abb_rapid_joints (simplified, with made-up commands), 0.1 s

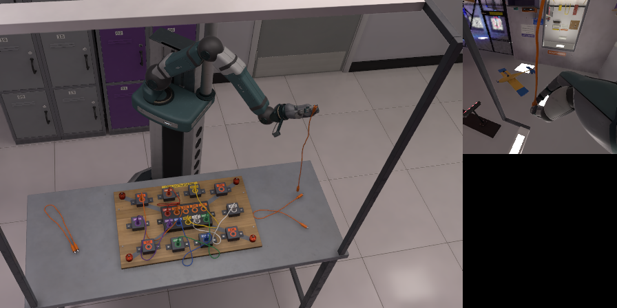R joints -93 36 100 -85 -128, 57 681 544, 45 41 79, -67 74 0, 0, tips 15 36 124, 16 59 126, 6 44 65. Torso joints 744. Base. Camera 1422 901 1846, -60 -23 -77, -46 88 10
MoveAbsJ [-93.3,36.2,99.6,-85.1,-128.3], v10, fine, tool0;
g_MoveTo 0.1;
Set_thumb [15.2,36.4,123.5];
Set_index [16.2,58.9,125.5];
Set_middle [6.2,44.0,64.7];
Set_torso [743.7];
Set_base [0.0,0.0,0.0];

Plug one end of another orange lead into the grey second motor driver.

MoveAbsJ [-95.0,36.4,102.2,-86.1,-126.0], v200, fine, tool0;
g_MoveTo 0.0;
Set_thumb [14.9,41.1,122.8];
Set_index [16.9,53.7,124.0];
Set_middle [6.1,44.1,64.9];
Set_base [-0.1,0.0,0.0];
